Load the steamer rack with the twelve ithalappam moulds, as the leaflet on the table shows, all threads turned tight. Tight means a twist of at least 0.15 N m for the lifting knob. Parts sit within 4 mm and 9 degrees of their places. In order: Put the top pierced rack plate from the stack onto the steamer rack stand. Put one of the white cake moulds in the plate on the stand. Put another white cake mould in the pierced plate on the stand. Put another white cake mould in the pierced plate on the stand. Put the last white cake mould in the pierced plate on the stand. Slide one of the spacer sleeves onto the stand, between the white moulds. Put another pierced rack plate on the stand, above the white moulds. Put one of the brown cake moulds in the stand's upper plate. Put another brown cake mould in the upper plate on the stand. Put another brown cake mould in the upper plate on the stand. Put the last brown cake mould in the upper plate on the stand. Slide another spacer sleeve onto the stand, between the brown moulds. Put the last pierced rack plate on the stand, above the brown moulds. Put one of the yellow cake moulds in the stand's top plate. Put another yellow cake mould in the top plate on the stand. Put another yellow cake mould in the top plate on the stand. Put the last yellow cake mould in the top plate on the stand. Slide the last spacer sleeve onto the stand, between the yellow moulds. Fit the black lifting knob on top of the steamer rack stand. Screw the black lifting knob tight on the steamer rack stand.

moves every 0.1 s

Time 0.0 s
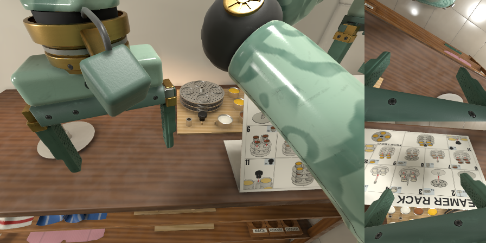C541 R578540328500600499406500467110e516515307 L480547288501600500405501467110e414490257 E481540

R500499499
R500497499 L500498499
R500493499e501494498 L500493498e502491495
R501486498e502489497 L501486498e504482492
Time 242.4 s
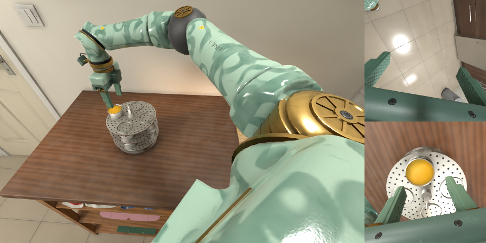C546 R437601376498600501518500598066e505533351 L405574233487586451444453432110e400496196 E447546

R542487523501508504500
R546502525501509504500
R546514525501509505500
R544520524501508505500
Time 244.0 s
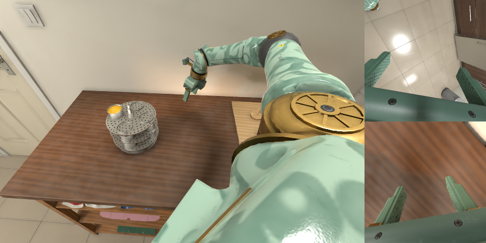C546 R509630418478596517562500579066e558547353 L405574233487586451444453432110e400496196 E447546

R540520522503507503500
R535518519503506503500
R526513515503505502500
R518509510502504501500
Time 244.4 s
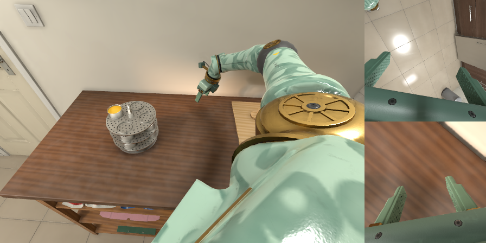C546 R524638426476594522569500573066e558552353 L405574233487586451444453432110e400496196 E447546

R509504505
hold
hold
hold
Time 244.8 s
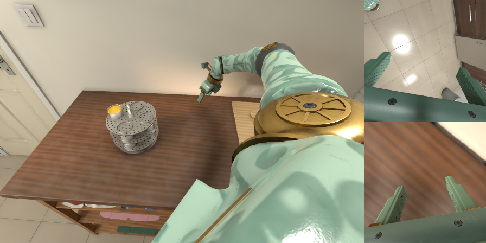C546 R526639427476594524570500572066e558553353 L405574233487586451444453432110e400496196 E447546

B498499499
B493495496
B485489491
R503500500 B478484487
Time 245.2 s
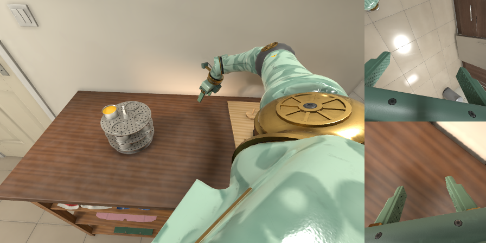C546 R526639427476594524570500572066e559553353 L406575233487586451444453432110e401496196 E447546

R504500500500500501500 B472480484
B468478482
B467477481
B468477481
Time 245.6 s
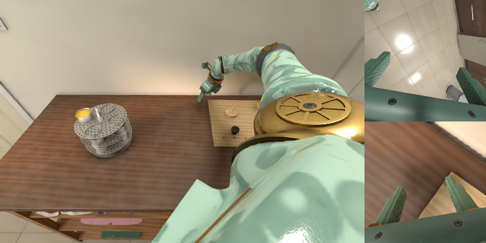C546 R526639427475594524570500572066e555553353 L405574233487586451444453432110e398496195 E447546

B472479483
B477483487
B484489491
B491494495
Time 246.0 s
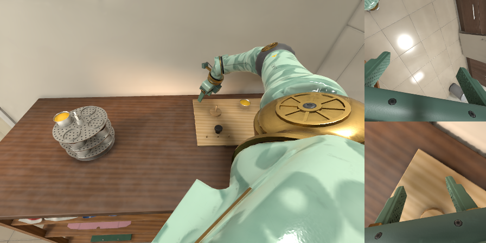C546 R526639427475594524570501572066e556553353 L405574233487586451444452432110e399496196 E447546

B495496497
B492493495
B485487491
B479481487
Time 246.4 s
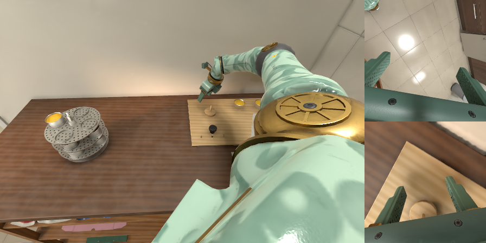C546 R526639427476594524570500572066e557553353 L405574233487586451444453432110e399496195 E447546

B474478484
B471476483
B470474483
B471475483
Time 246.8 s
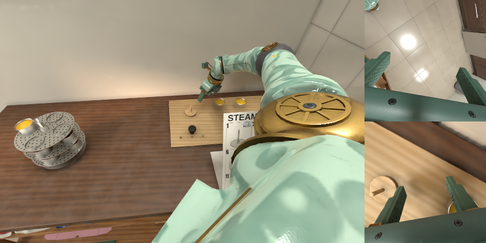C546 R526639427475594524570500572066e555553353 L405574233487586451444453432110e398496195 E447546

B474478484
B479482487
B485487491
B493493496
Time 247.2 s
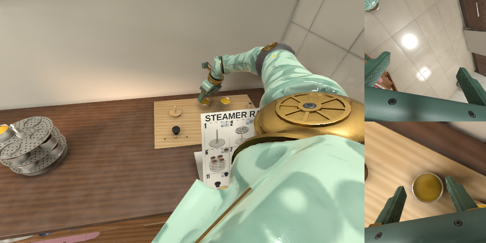C546 R526639427475594524570500572066e557553353 L405574233487586451444453432110e399496196 E447546

hold
hold
hold
hold
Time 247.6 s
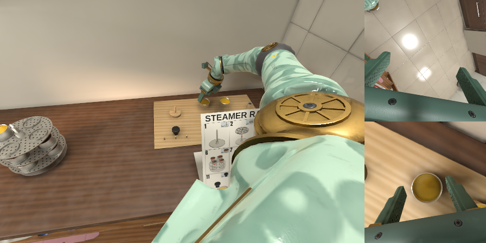C546 R526639427475594524570500572066e558553353 L405574233487586451444453432110e400496196 E447546

hold
hold
hold
hold
